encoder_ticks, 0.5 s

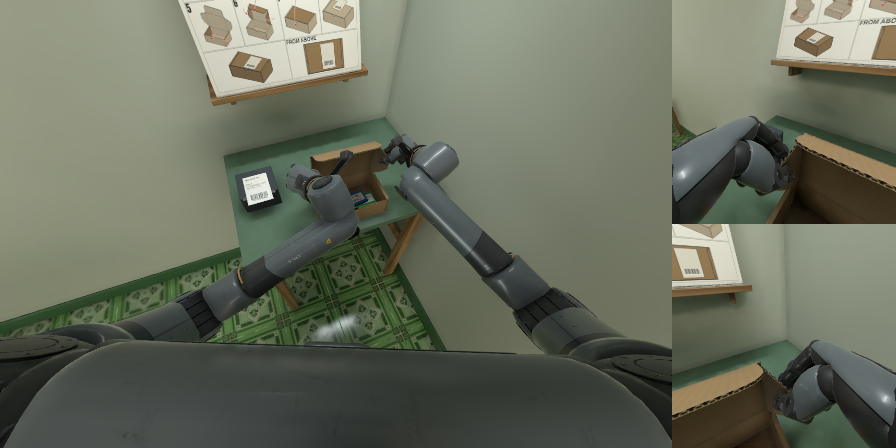R joints 20 33 -32 102 12 -51 85, 661 -123 953, 30 55 -78, 91 -41 6, 0, tips 17 37 123, 24 53 125, 6 50 124, -14 43 56. L joints 19 15 -48 103 -31 -96 130, 573 84 953, 62 -16 -76, -34 -94 -8, 0, tips 18 -40 123, 25 -60 124, 6 -53 125, -14 -43 57. Torso joints 706. Base. Head 2 58. Camera 118 2 1446, 53 2 -85, 3 -100 0
2280,2428,1679,3212,2183,1462,3015,0,17,37,123,24,53,125,6,50,124,-14,43,56,2261,2223,1499,3223,1690,957,3526,0,18,-40,123,25,-60,124,6,-53,125,-14,-43,57,706,0,0,2048,2069,2710

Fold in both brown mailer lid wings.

2259,2405,1673,3235,2125,1435,3049,2,17,36,123,24,54,125,6,53,124,-13,43,56,2261,2221,1498,3222,1695,967,3524,3,18,-37,123,25,-62,124,6,-54,125,-13,-42,57,706,0,0,2048,2067,2709
